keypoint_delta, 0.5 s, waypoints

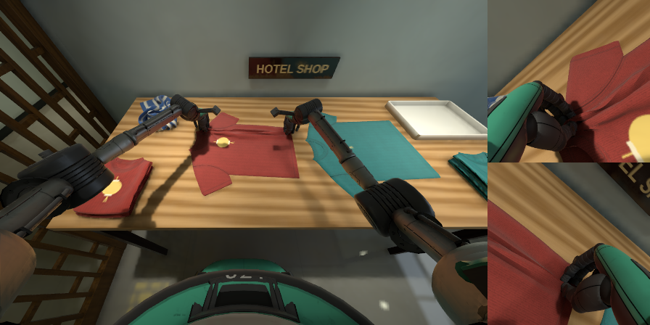R 195 507 548, 0 100 0, 5 0 100, 0, tips 16 46 121, 21 59 125, 4 57 125, -12 53 122, -28 55 109. L -175 507 568, 1 100 1, -5 1 -100, 0, tips 16 -45 121, 20 -59 125, 4 -57 124, -12 -54 122, -27 -55 109. Base. Head 0 48. Camera 1322, 0 80 60, 100 0 0

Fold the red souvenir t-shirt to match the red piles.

R502480503498499495498500495t503524487i499481492m500491496r500501500l500501500 L499479501500499493501499502t503475487i499518493m501508496r500500500l500500500 B500500500
